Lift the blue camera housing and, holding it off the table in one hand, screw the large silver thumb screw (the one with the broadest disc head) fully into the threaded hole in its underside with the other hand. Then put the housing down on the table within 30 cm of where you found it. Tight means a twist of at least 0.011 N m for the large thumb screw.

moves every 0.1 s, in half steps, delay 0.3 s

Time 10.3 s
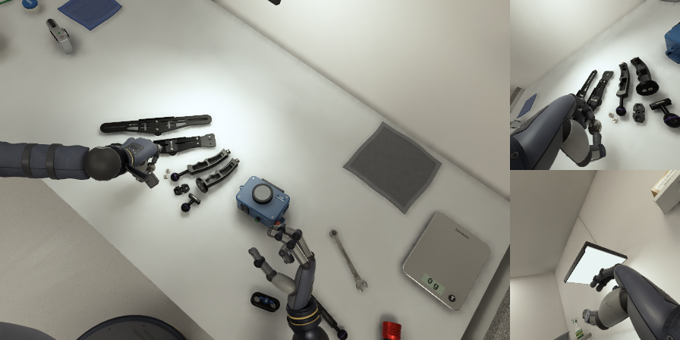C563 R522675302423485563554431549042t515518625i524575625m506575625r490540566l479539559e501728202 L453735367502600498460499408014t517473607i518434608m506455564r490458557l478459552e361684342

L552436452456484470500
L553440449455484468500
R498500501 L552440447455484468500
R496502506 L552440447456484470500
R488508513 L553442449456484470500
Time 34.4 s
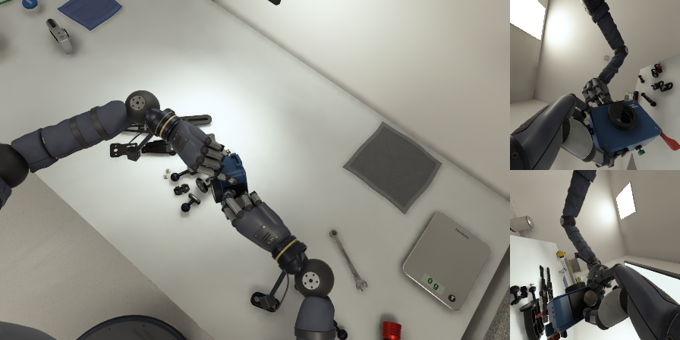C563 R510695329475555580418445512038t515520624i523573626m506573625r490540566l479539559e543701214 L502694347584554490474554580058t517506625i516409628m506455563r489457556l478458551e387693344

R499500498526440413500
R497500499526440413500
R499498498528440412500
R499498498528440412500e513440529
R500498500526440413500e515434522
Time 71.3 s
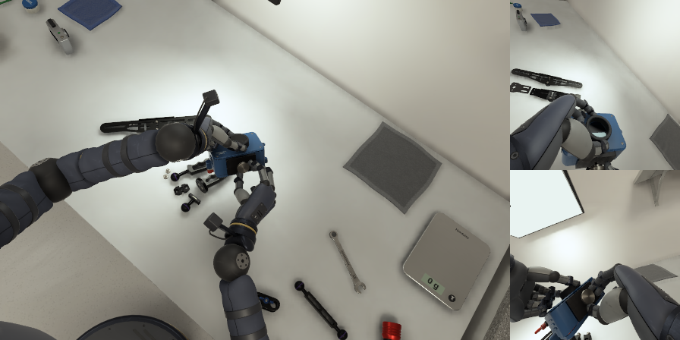C563 R514703352473542587585467542020t512531624i524565626m506565625r490541561l479540556e525714224 L507700369576564504541457420031t517484624i516421626m506455562r490457556l478458551e411697339

Rt501500500i500499500
Rt500498500i500501500m500502500
Rt501497500i500503500m500503500
Rt502496500i500504500m500505500 Lt501466490
Rt503493500i500507500m500507501r500500501l500500501
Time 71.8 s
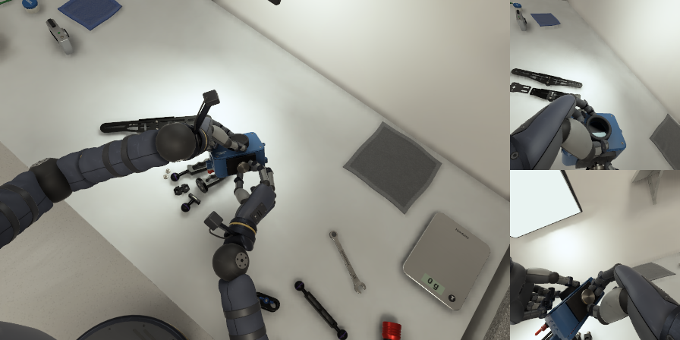C563 R514703352474541587585467541020t511530624i524565626m506565625r490541561l479540556e525714224 L507700369576564504541457420031t517484624i516421626m506455562r490457556l478458551e411697339

Rt503492500r500500502l500500502
Rt503495500
Rm500501500r500500502l500500502
Rr500500502
hold
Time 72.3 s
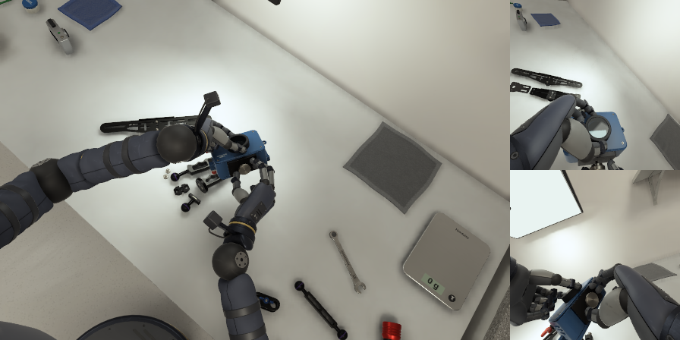C563 R514703352473541587585467541036t513522625i524572626m506572625r490541562l478540557e525714225 L507700369576564505541457420031t514484624i516421626m506455562r490457556l478458551e411697338

Rr500500502 Lt506466490
Rr500499501l501499501
hold
hold
R495500498501502497500
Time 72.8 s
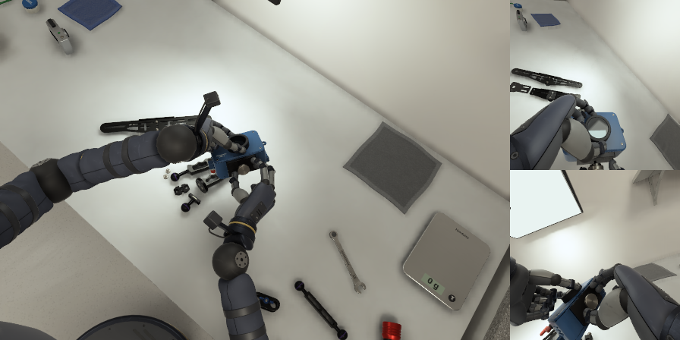C563 R514703352473541587585467541039t514520624i524574626m506573625r490541565l478540559e525714225 L507700369576564505541457420031t513484624i516421626m506455562r490457556l478458551e411697338

R492502497501504497500t501505500i500494500m500496500
Ri500493500m500495500 Lt507465490
Rt500505500i500493500m500495500
Rt500505500i500493500m500495500
Rt500504500i500493500m500495500
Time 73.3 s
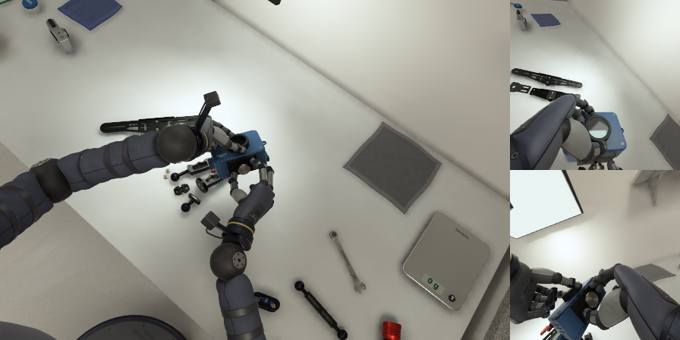C563 R513703352475541588585466540037t515521624i524573626m506572625r490540566l479539559e523715225 L507700369576564505541457420031t514484624i516421626m506455562r490457556l478458551e411697339

Rt500504500i500498499m500495500
Rt500502500i499496499m500499500
Rt500505499i499496499m500499499r500500499l500500499
R497500499499502503500r500500498l500500498
R499500498494512524500r500500497
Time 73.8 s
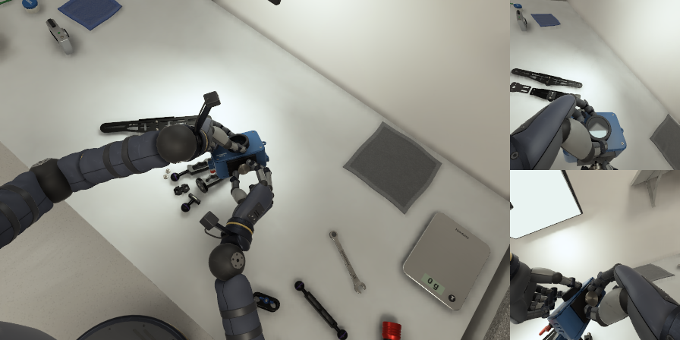C563 R513703352475541588585466540024t515526625i524564626m506565626r490540566l479539559e523715225 L507700369576564505541457420031t515484624i516421626m506455562r490457556l478458551e411697339

R500500500488522546500t501504499l500501498
R498500501484528558500e461510539
R497500499483528560500r500501498l500501498e476498544
R499500498484526558500e503482542
R502498499485524551500e511476539
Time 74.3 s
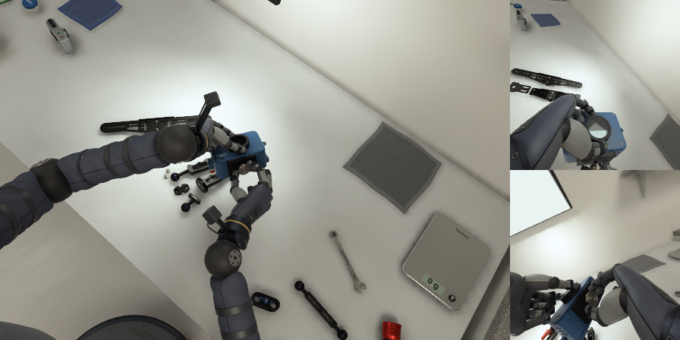C563 R513703352476541588593483534024t514526625i524564626m507566625r490540563l479539557e519716227 L507700369576565505541457419031t515484624i516421626m506455562r490457556l478458551e411697339

R500498500491516531500
hold
R499500498
hold
Rt503505499
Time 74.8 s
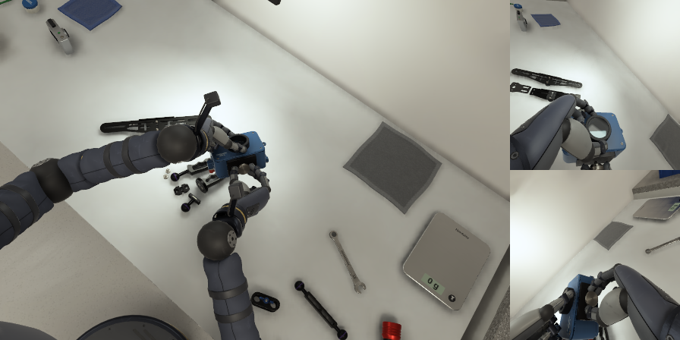C563 R513703352476541588595530512024t514526625i524564626m506565625r490541561l479540555e517714237 L507700369576565505541457420031t515484624i516421626m506455562r490457556l478458551e411697339

hold
Rt502502500i500498500 Lt507465490
Rt499500500i500499500m500499500
Rt499498500i500502500m500502500
Rt500497500i500503500m500503500
Rt500496500i500504500m500505500
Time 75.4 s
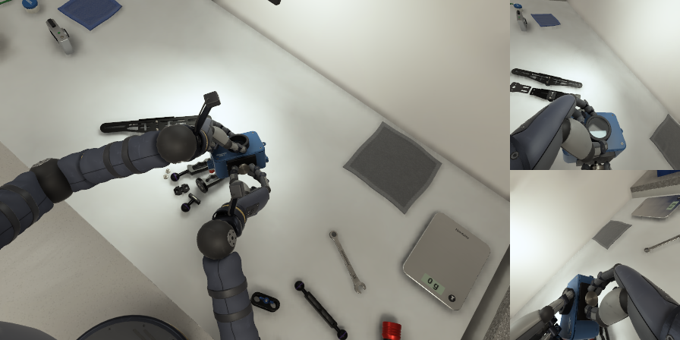C563 R513703352476541588595531512024t514526625i524564626m506565625r490541561l479540555e517714237 L507700369576565505541457420031t515484624i516421626m506455562r490457556l478458551e411697339

Rt501493500i500511499m500508500r500500501l500500501
Rt501496500i499510499r500500502l500500502
Ri499507499
Ri499501500r500500502l500500502
Ri500498500r499500502
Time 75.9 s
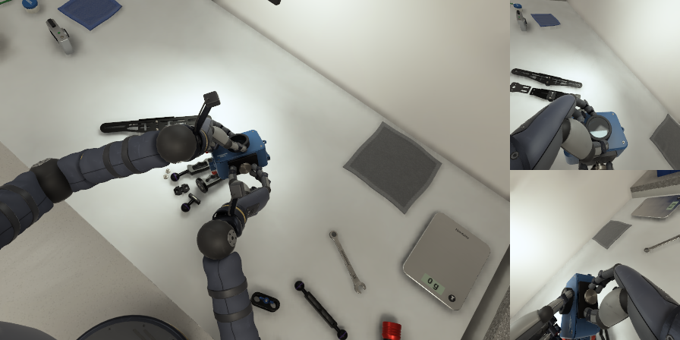C563 R513703352476541588595531512037t514520625i525572626m507572625r491541562l478540556e517714237 L507700369576564505541457420031t517484624i516421626m506455562r490457556l478458551e411697339

R501496491e516494496
R505490479r500500502l500500501e527492487
R512480459e528496474
R518470437r500499501e527500459
R528466423l501499501e532500445 L502498495503502501500
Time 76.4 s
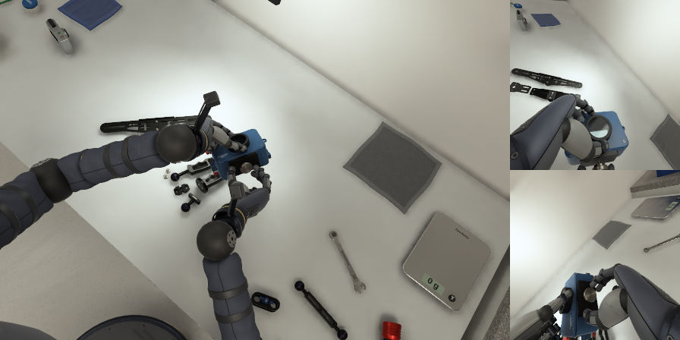C563 R513703350476541588595531511041t515519625i524575626m507574625r490541565l478540558e518713237 L507700369576564505541457420031t518484624i516421626m506455562r490457556l478458551e411697339

R543468417e540496433 L506502489505504502500
R555474416e544490425 L514508482508506503500
R562476418e543486419 L522514474513510506500
R562478418e542480415 L530518467518512508500t503465489
R563478420e541476411 L536522460521516511500
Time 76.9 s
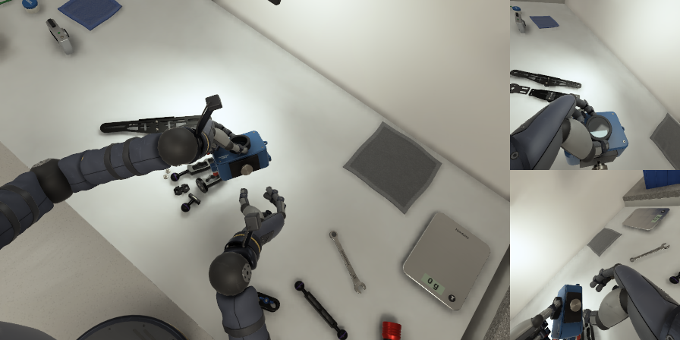C563 R521695332476541588595530511041t515519625i524575626m507574625r490540566l479539560e527713225 L508701368576565505540460418031t518484624i516421626m506455562r490457556l478458551e411697338

R559480425e534472416 L541524456524518512500
R549484438e525472426 L542526454526518511500
R538488453 L542528454526518511500
R529490463 L540528454526518511500e528498489
R518494476 L537534458523516510500e525500488
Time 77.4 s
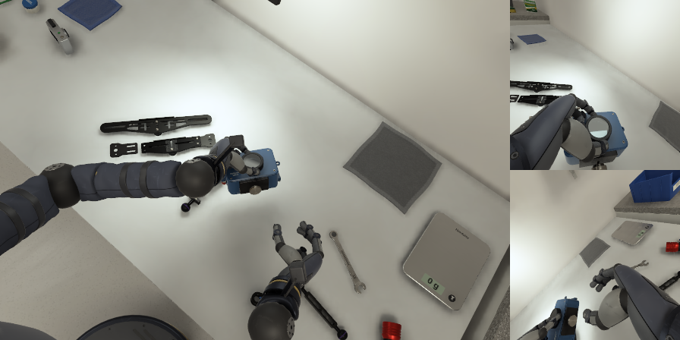C563 R538690312476541588595531512041t515519625i524575626m507574625r490540566l479539560e538707202 L518707358570571508531480407031t517484624i516421626m506455562r490457556l478458551e416698336

R508496488 L534544461521516509500e521506483
L525552471516512507500e512512482
R498500501 L511552485508506503500e503514486
L500546496e496514489
L497538499t502465490e495512491
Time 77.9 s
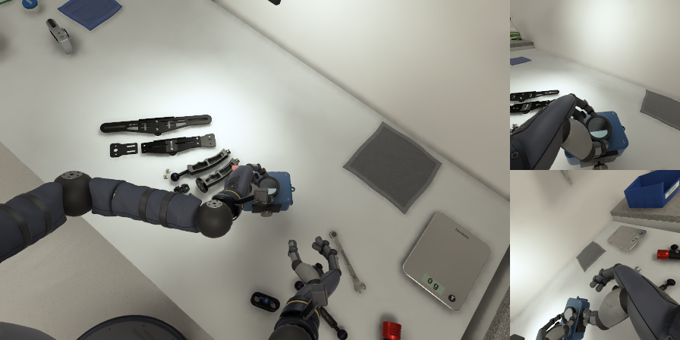C563 R543688305476541588595531512041t515519625i524575626m507574625r490540566l479539560e540702191 L528718347565575514517503401031t517484624i516421626m506455562r490457556l478458551e423699332

L498528501
L497522499
L497518499
L497514499
L499510498
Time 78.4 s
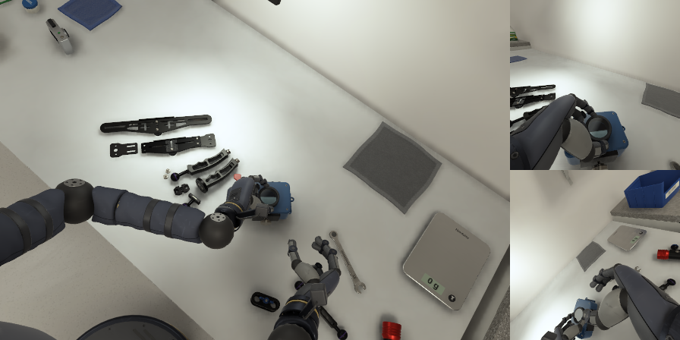C563 R543688305476541588595531512041t515519625i524575626m507574625r490540566l479539560e540703191 L529729346564575514516505401031t517484624i516421626m506455562r490457556l478458551e423702329

L499508498
hold
L498500501
hold
hold
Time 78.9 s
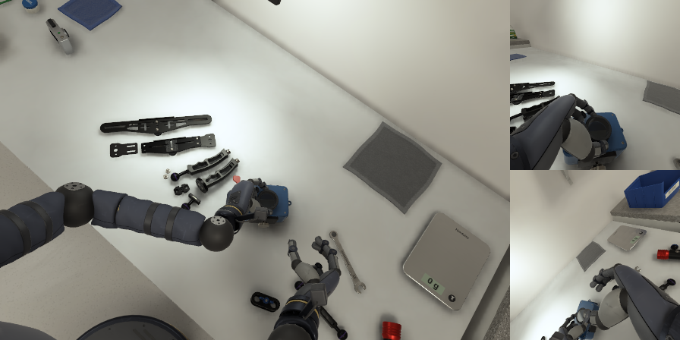C563 R543688305476541588595531512041t515519625i524575626m507574625r490540566l479539560e540703191 L529733346564575514515505401031t516484624i516421626m506455562r490457556l478458551e422704328

hold
L500500500t501482497i501518497
Lt500499500i500501500
L499498498t500501500i500498500
Lt500502500i500497500
Lt501503500i501497500
Lt500509500i500493500m500501503r500501502l500501501
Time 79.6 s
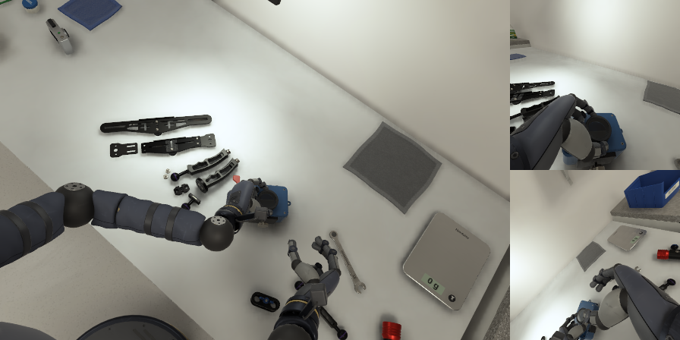C563 R543688305476541588595531512041t515519625i524575626m507574625r490540566l479539560e540703191 L529733346564575514516505401033t516486624i516420626m506455562r490457556l478458551e422704328

Lt500514500i500487500m500501507r500504504l501503503
Lt499510500i499491500m500502507r500501505l501502505
Lm500501507r500501503
Lt499500500m500500505r500500506l500500502
L497492499t500499500m500499504l500499503
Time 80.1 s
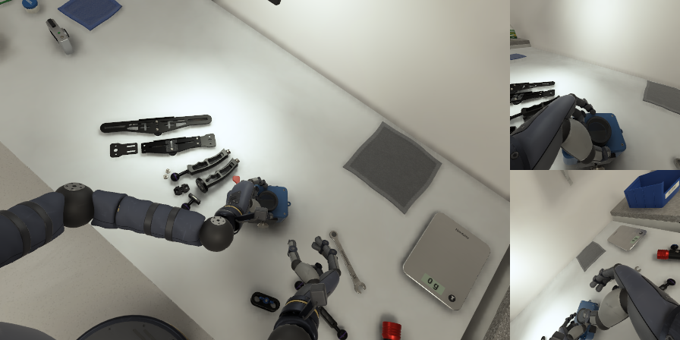C563 R543688305476541588595531512041t515519625i524575626m507574625r490540566l479539560e540703191 L529733346564575514515505401049t515497625i516409626m506457567r490459558l479461553e422704328

L493480498r500501505
L487458499r500500502l500500503
L478434498e490482523
L458422501e474478534
L433426509e452482538
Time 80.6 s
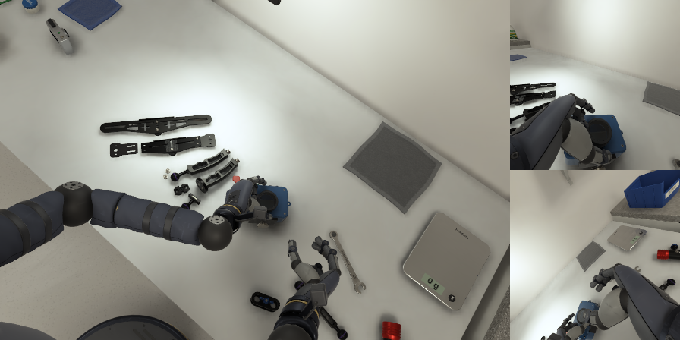C563 R543688305476541588595531512041t515519625i524575626m507574625r490540566l479539560e540703191 L528730346564575514515505401052t515499624i515407626m506456574r490460566l478460558e422703328

L414434516e434484539
L405440522
L409450520
L419458519
L435466515e443482520
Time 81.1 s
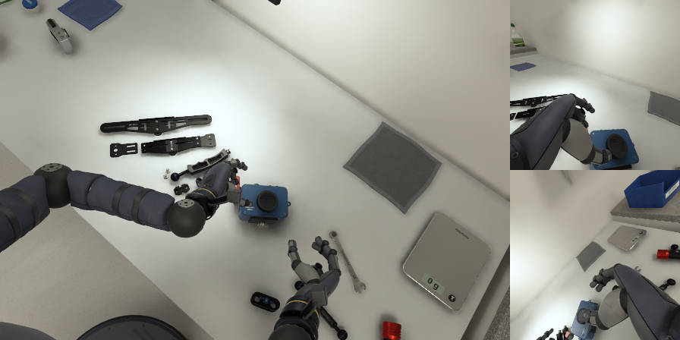C563 R543688305476541588594531512041t515519625i524575626m507574625r490540566l479539560e540703191 L512711348564575514515506401052t515499624i515407626m506456574r490460566l478461559e412699337

L449474511e455482516
L467482509
L486492503
hold
hold
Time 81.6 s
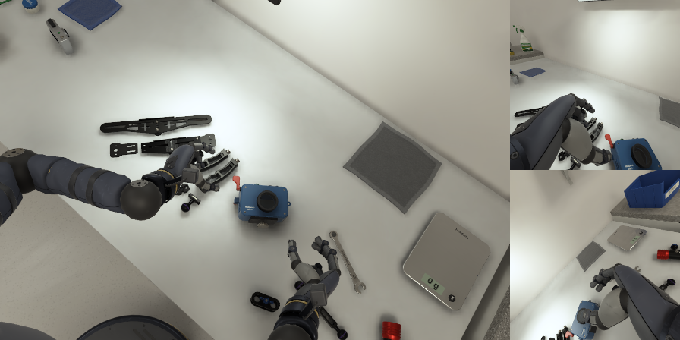C563 R543688305476541588595531512041t515519625i524575626m507574625r490540566l479539560e540703191 L494702352564575514516505401052t515499624i515407626m506456574r490460566l478461559e395695343

hold
hold
hold
L499500503
hold
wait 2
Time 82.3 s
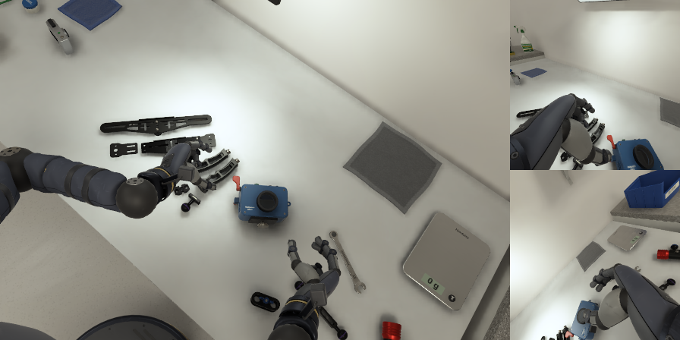C563 R543688305476541588595531512041t515519625i524575626m507574625r490540566l479539560e540703191 L493701352564575514515505401052t515499624i515407626m506456574r490460566l478461559e393694343

hold
hold
hold
hold
hold
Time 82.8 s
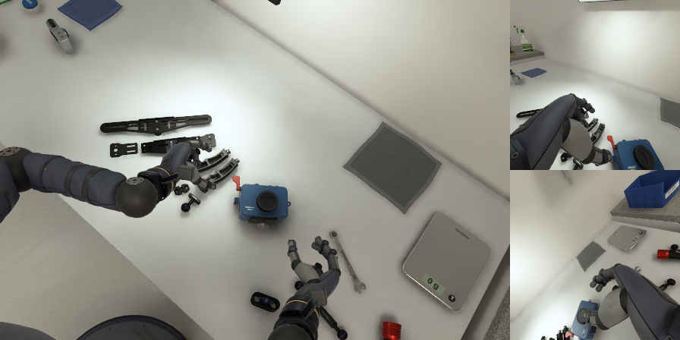C563 R543688305476541588595531512041t515519625i524575626m507574625r490540566l479539560e540703191 L493701353564575514515505401052t515499624i515407626m506456574r490460566l478461559e393694343

hold
hold
hold
hold
hold
